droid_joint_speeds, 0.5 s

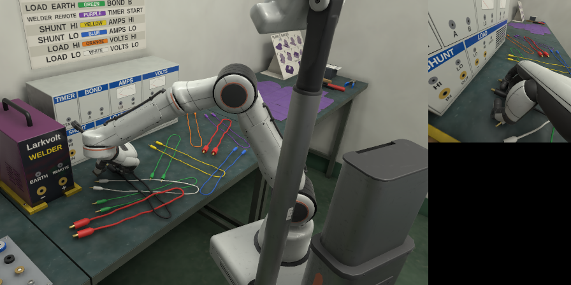R joints -55 26 99 -74 74 137, 566 396 15, 44 22 -87, 44 -90 -1, 17, tips 24 40 155, 24 94 157, 9 62 106, -14 57 94, -31 56 85. Torso joints 369. Base. Camera -485 591 717, 75 -44 -49, -47 -88 8

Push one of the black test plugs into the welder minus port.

[0.00, 0.00, 0.00, 0.03, 0.01, -0.03, 0.93, 0.000, 0.008, 0.000, 0.000, -0.009, 0.000, 0.000, 0.000, 0.000, 0.000, 0.000, 0.000, 0.000, 0.000, 0.000, 0.001, 0.000, 0.000, 0.000]
